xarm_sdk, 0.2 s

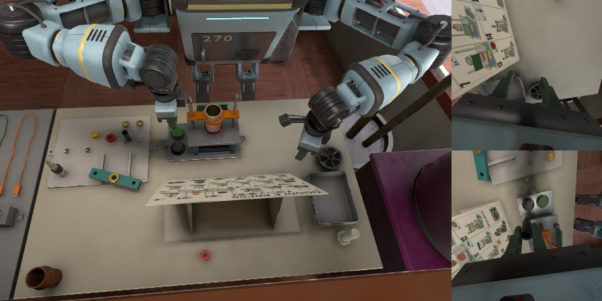R 382 -195 206, 0 0 -100, -100 -1 0, 20. L 459 183 143, 0 0 -100, -91 42 0, 54. Base. Camera 808 -98 866, -44 6 -90, 7 100 4
right.set_servo_cartesian([381.5, -194.6, 205.9, 179.8, 0.0, -89.6])
right.set_gripper_position(152)
left.set_servo_cartesian([458.9, 182.8, 142.5, -179.9, -0.1, -114.8])
left.set_gripper_position(416)
base.move(0.0, 0.0, 0.0)

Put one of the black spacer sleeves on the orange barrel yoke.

right.set_servo_cartesian([389.2, -155.8, 238.5, 179.9, 0.2, -89.5])
right.set_gripper_position(7)
left.set_servo_cartesian([458.7, 182.9, 142.8, -179.8, -0.2, -114.8])
base.move(0.0, -0.1, 0.0)
